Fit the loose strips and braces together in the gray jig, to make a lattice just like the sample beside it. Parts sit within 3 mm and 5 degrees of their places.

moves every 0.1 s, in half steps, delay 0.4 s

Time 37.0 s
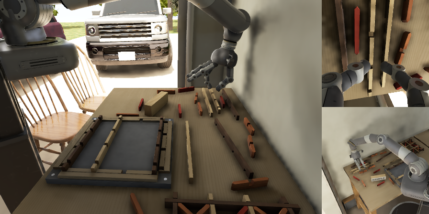C527 R561584470477597502403477507018t500478676i530625657m500520678r470625657e496479425

R501540506499500496500t500504499i500497503m500496499r500497503
R500532502t500499501i500503498m500502501r500503498
R500518500t500502499i500499501m500497499r500499501
R500508500t500502501i500501499m500499501r500502498
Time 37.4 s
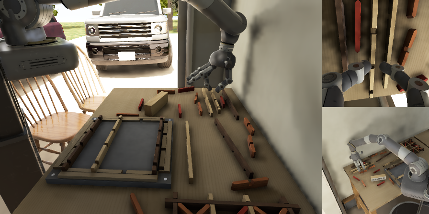C527 R561588472482598502402481507012t500481675i530623659m500516677r470623659e496479426

R500504500t500504501i500501499m500497501
R500502500m500497501
Rt500501500m500499500
Rt500503498i500501499m500495497r500497502
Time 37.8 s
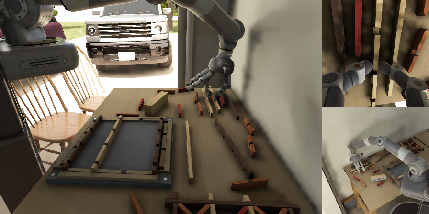C527 R561594472483598501402483507010t500482675i530622659m500515677r470623659e496483427

Rt500504498i500497503m500493497r500493506
Rt500505498i500494505m500492497r500493506
Ri500493505m500493498r500492506
R500490500i500494504r500492506
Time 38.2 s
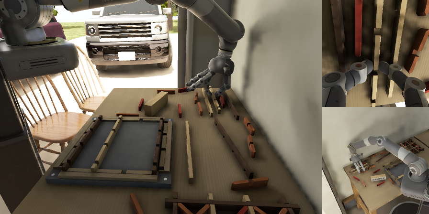C527 R561594473483598501402483507008t500484676i530622659m500515679r470625657e496484427

R500474500i500494504r500492506
R500450500i500492505r500492505
R500428500i500492505r500492505
R500430500
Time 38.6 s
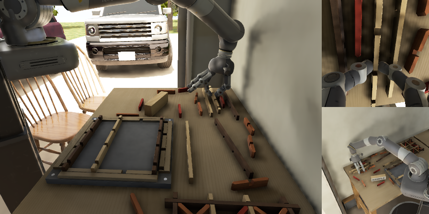C527 R561594473483598501402483507006t500484676i530615665m500513678r470616664e496484427

R500450500i500495503r500495503
R498474500
R500490500
hold
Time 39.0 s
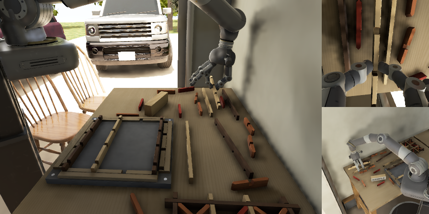C527 R561582473483599501402483507006t500484676i530607670m500513678r470606670e495476426

hold
hold
hold
hold
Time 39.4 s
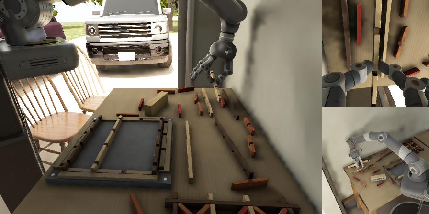C527 R561577473483599501402483507006t500484676i530603672m500513678r470603672e494472426

R500500498
hold
hold
hold
B495500500
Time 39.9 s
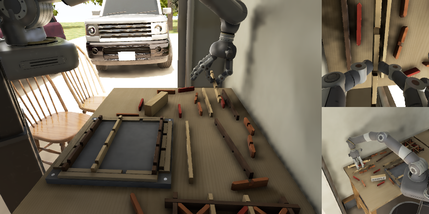C527 R561577473483598501402483507006t500484676i530603672m500513678r470603672e494472426

B483500500
B468500497
R493494497 B458501489
B458501487
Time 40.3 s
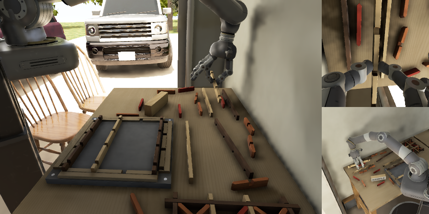C527 R561577473483598501402483507006t500484676i530603672m500513678r470603672e494472426

B467502489
B483502490
hold
hold
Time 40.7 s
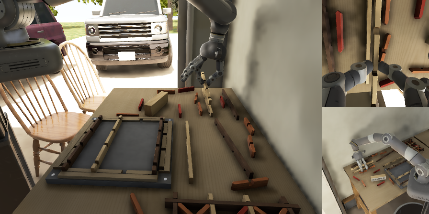C527 R548577466483599501402483506006t500484676i530603672m500513678r470603672e484472421

hold
hold
hold
hold
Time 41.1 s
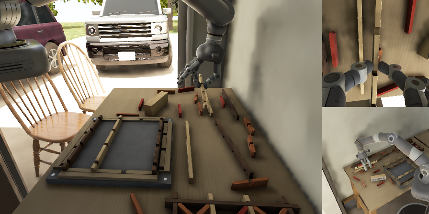C527 R545577459483599501402483508006t500484676i530603672m500513678r470603672e477472412

hold
hold
hold
R491500488500512500500 B500500500
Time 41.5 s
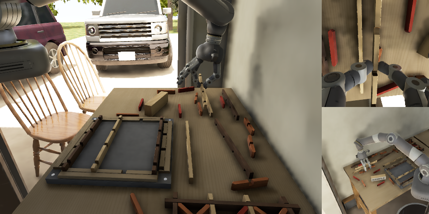C527 R544577460483598501402483508006t500484676i530603672m500513678r470603672e477472413

R480500474500526500500
R466498454500544500500
R452498439500562500500
R446498430498570500500
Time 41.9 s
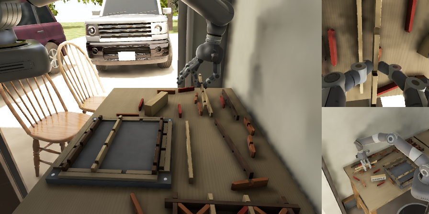C527 R544577460483598501402483509006t500484676i530603672m500513678r470603672e477472413

R443498426498574500500
R444498428500574500500
R444498428500572500500
R443498426498572502500
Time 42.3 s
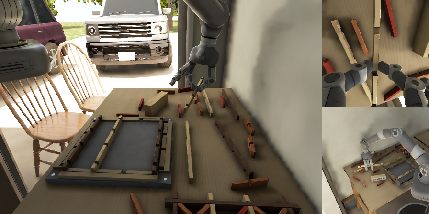C527 R535577449485599507412483545006t500484676i530603672m500513678r470603673e474460402

R442500428498572502500
R444500430498572502500
R444498428498572502500
R444498428498572502500
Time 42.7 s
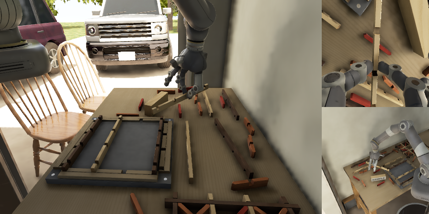C527 R525577435491599513445484582006t500484676i530603672m500513678r470603673e465444390

R444500428498572502500
R444500430500572502500
R444500430500572502500
R442500430498572502500
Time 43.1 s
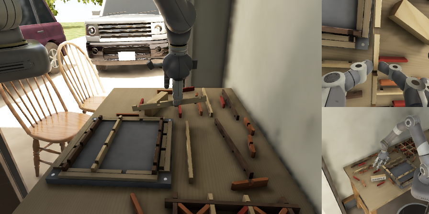C527 R510577416499599515505485599006t500484676i530603672m500513678r470603673e455432384

R442500430498572502500
R444498430500572502500
R444498430500572502500
R444500430498572502500
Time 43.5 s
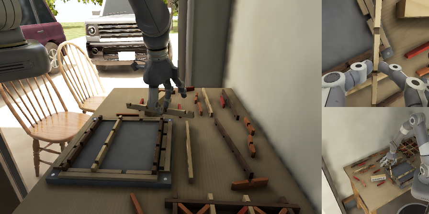C527 R498577400507599514558485580006t500484676i530603672m500513678r470603673e446424382

R447504434498568502500
R453522441500560502500
R461540451500550502500
R478544472500530502500
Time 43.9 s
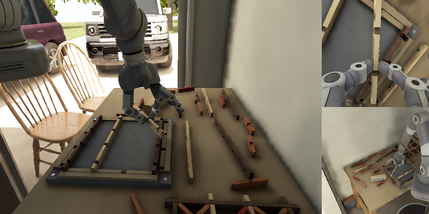C527 R485577384512599508592485536006t500484676i530603672m500513678r470603673e438419380

R492534491
R500518500
R500506502
hold
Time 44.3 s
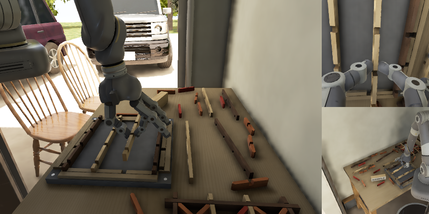C527 R477582373514599504599486496006t500484676i530603672m500513678r470603673e437419376

hold
R500500498504502501500
R499502496509502502500
R501506496509500502500
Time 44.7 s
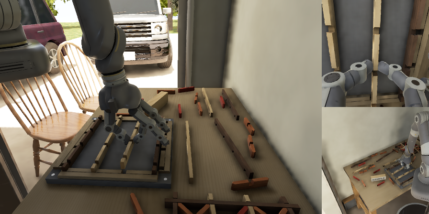C527 R476587372513599503599487492006t500484676i530603672m500513678r470603673e441423373

R502506500
R500508500502500502500
R500510500502500500500
R500512500
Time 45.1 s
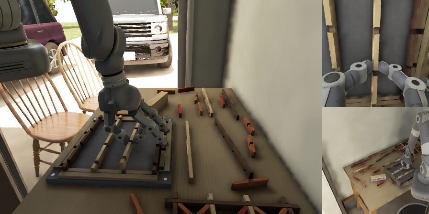C527 R475587371512599507599488491006t500484676i530603672m500513678r470603673e440423370

R500510500t500504499m500495499
R500508500t500501500m500498500
R500506500t500499500m500501500
Rt500497500m500502499
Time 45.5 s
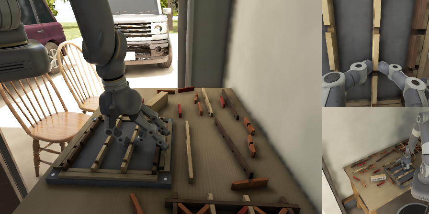C527 R476589372512599509599489491006t500484676i530603672m500513678r470603673e441425366

Rt500496500m500503499
Rt500494500m500504499
R500502500m500503500
R500498500t500494501
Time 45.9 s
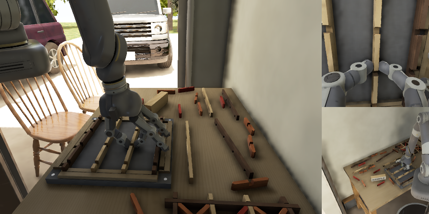C527 R476590372512599509599489491008t500484676i530603672m500515679r470603673e442427365

R498480500
R505460503i500503498r500503498
R530442516498500500500t500499500i500512493r500512492
R562436532497500503500t500501500i500515490r500516490
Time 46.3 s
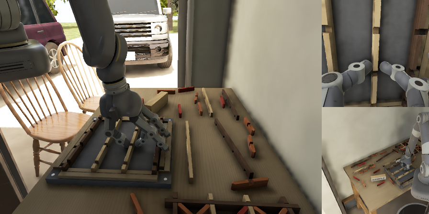C527 R476590372512599509599489491014t500481675i530603672m500519678r470603673e442427365

R592458548495500503500t500501500i500514489r500514490e520490586
R610486556493500504500i500506495r500510492e544516574
R614500558493500504500i500510491r500505495e557532576
R614504558492498502500r500507494
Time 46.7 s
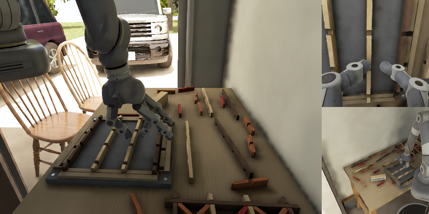C527 R480581374512599508599489491018t500477676i530611668m500519678r470609668e438421372

R603512554492498500500i500507494
R585524545494500499500i500503497
R552532526i500505496
R521532510
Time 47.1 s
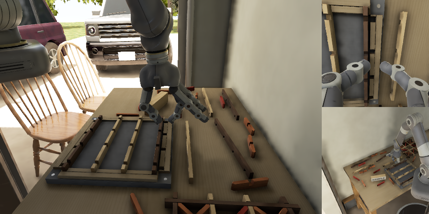C527 R504577386509600503599491491017t500478676i530619662m500519678r470618663e446423390

R504518499
R500506498
Ri500502498
R500500500500500500500
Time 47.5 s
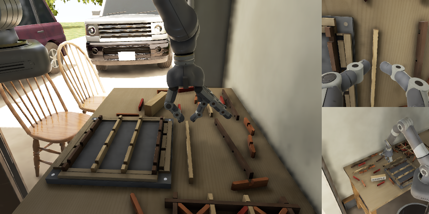C527 R520583394508600499599492492017t500478676i530621660m500519678r470624658e457433401

hold
hold
R497500484
R496500464
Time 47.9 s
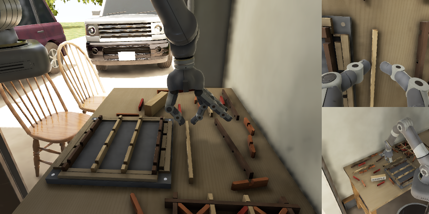C527 R520585394509600499599491492017t500478676i530624658m500519678r470624658e458434401

R496498442
R496498431
R494500444
R496500464
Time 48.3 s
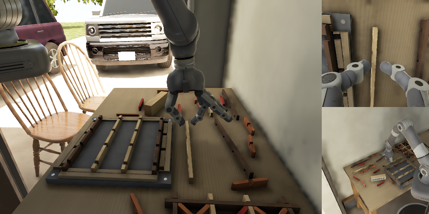C527 R520584391509600499599491492017t500478676i530623659m500519678r470624658e458434400

R499500484
hold
hold
R498512492i500502498
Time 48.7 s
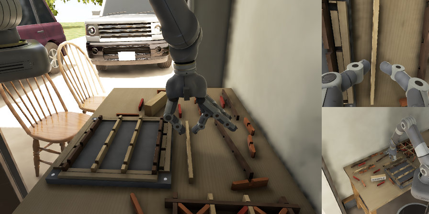C527 R519584379509600500599491492017t500478676i530623659m500519678r470624658e458434392

R499526484t500503499i500500499m500495499r500499501
R499536486t500501500i500502498m500501500r500501499
R501538494t500503499i500502498m500496499r500499501
R498530500t500500501i500505496m500501501r500501499
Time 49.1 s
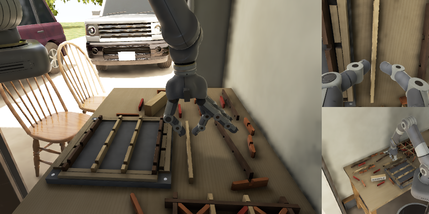C527 R519585377509600499599491492017t500478676i530623659m500519678r470624658e458434391

R500518500t500503501m500497501
R500508500t500504501m500497501
R500504500t500505500m500495500
Rt500506500m500494500
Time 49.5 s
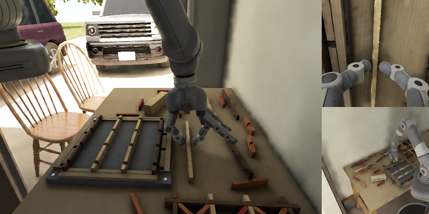C527 R519592375509600499599491492014t500480675i530620661m500517677r470623658e461439388

Rt500501499m500498499
Rt500503498i500498501m500494497r500500499
Rt500503498i500495504m500493497r500497503
R500496500t500505499i500493506r500496504
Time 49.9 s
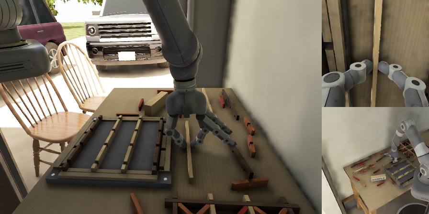C527 R519594375509600499599491492008t500483676i530624657m500515679r470623658e463441388

R500478500i500492506r500497503
R498456500500498500500i500492506r500497503
R484428499500486500500i500493505
R465414497500470500500t500504498i500494504r500498501
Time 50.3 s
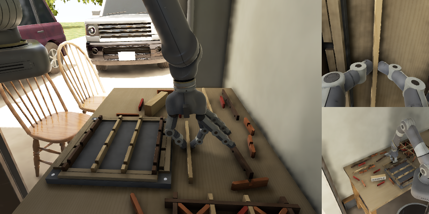C527 R519594375509600499599491492006t500484676i530621660m500513678r470620661e463441388

R439440492500450502500
R420478488500434502500
R414498490500426502500
R412500490500424502500i500498501
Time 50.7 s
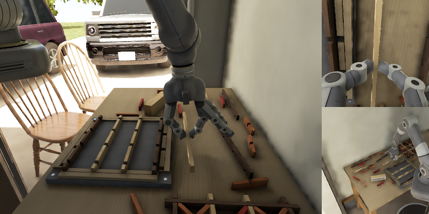C527 R516582375509600500600491500006t500484676i530612666m500514678r470616665e457434388

R410500490500424500500
R412500490500426500500
R412502490500426502500
R414502492500426502500
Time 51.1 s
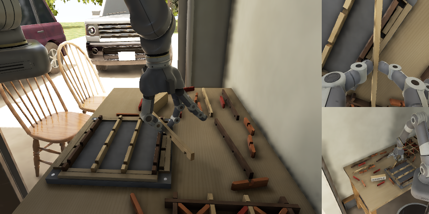C527 R499577373508600504587491549006t500484676i530609668m500514678r470610669e444424379

R419508493500430502500
R431516492500440502500
R456526495500462502500
R481530498500484502500
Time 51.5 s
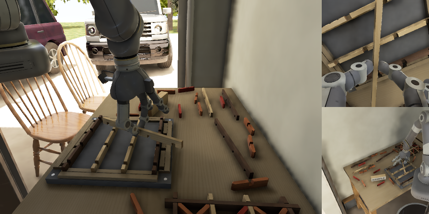C527 R482577371505600507551491585006t500484676i530608669m500514678r470610669e434420368

R496518501
R500504500
hold
hold
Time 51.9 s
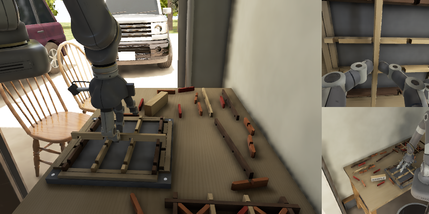C527 R466581370501600509508491599006t500484676i530608669m500514678r470610669e429420362

hold
hold
hold
hold
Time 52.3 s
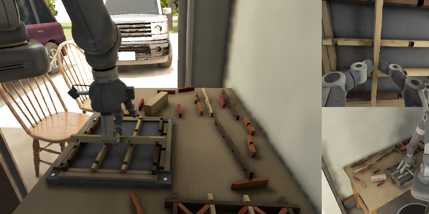C527 R466583370500600509508491599006t500484676i530608669m500514678r470610669e431421361

R502500500
hold
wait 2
R502506500
R502512500502498500500
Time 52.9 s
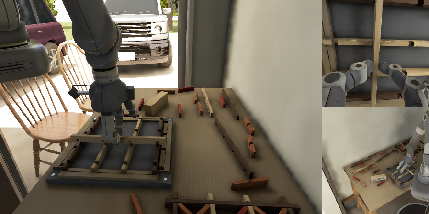C527 R466583369500600509508491599006t500484676i530608669m500514678r470610669e431421361

R502516498
R502516498500500500500
R500514500
R498510502
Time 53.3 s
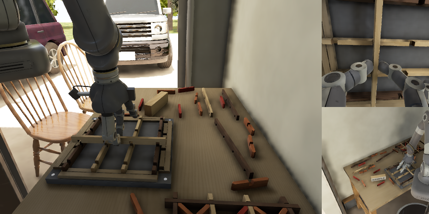C527 R466584370500600509508491599006t500484676i530608669m500514678r470610669e432422361

R496504501
R492502500
R494506501
R500508500
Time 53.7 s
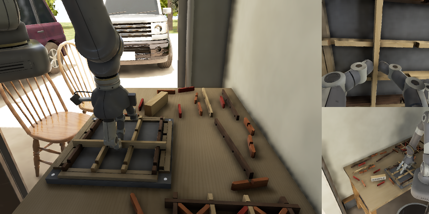C527 R467587369500600509507491599006t500485676i530608669m500514678r470610669e435425359

R502508500
R502508500t500502499m500495498r500505497
R502506500t500501500m500498500r500502499
Rt500499500m500501500r500499500
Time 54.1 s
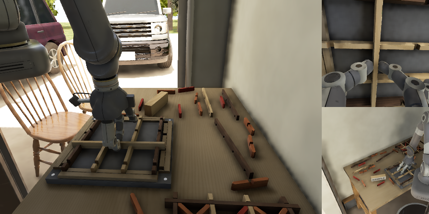C527 R466588369500600509507491599006t500485676i530608669m500514678r470610669e435425359

R500500500t500498500m500502500r500498501
Rt500497500m500503500r500498502
Rt500495500m500504500r500497502
Ri500508495m500504500r500506496
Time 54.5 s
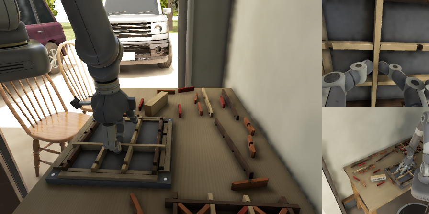C527 R466590369500600509507491599007t500484676i530608669m500514679r470612668e437426359

Ri500511492r500512491
Ri500512492m500501499r500512491
R500490500i500510493r500508493
R500472500i500506495r500506495
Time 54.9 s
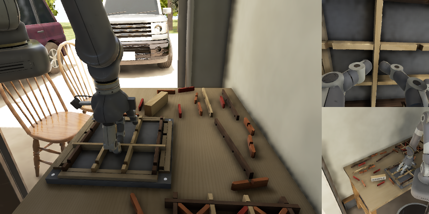C527 R466590369500600509507491599014t500480676i530608669m500518679r470608670e437426359

R516452507500508500500i500503497
R546438517502524500500i500503497r500505496
R577450527502538500500i500503497
R599478534504548499500
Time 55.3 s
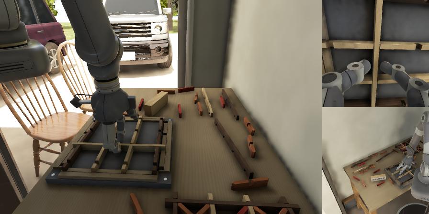C527 R466589369500600509507491599017t500478676i530621660m500519678r470621661e436426359

R612496538504554499500i500503497
R612502538504556499500i500503497
R611500540503556497500
R611500540501556496500i500503497
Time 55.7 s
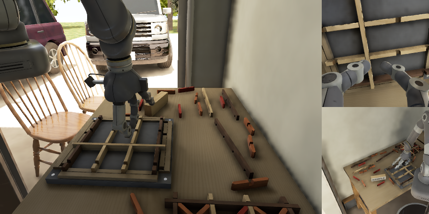C527 R479577374503599510529490595018t500478676i530621661m500519678r470624657e431420364

R613500540501556496500i500503497
R613500540501556496500i500506494
R612500538501556496500i500507494
R612500538501556496500
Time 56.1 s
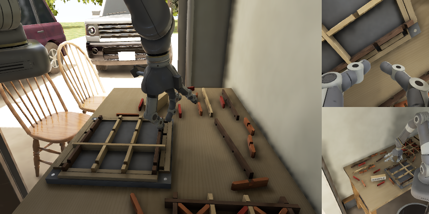C527 R504577382508599510567487573018t500478676i530619662m500519678r470625657e443425372

R604508537499552494500i500504497
R593522533499546494500i500503497
R568530522499534496500i500501499
R532534507500516498500
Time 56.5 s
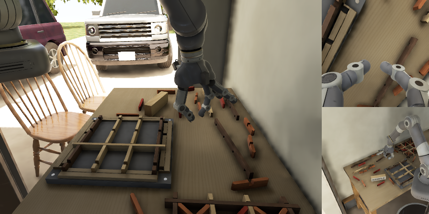C527 R529577391513599506591485538018t500478676i530621661m500519678r470625657e455432386

R508526500500504498500
R500512498
hold
R498500498500500498500
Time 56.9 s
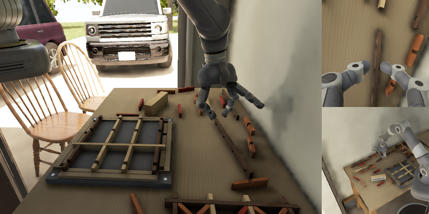C527 R546581397516599502598484509018t500478676i530624657m500519678r470625657e465443399

R500500498
hold
R500500492
R501500475
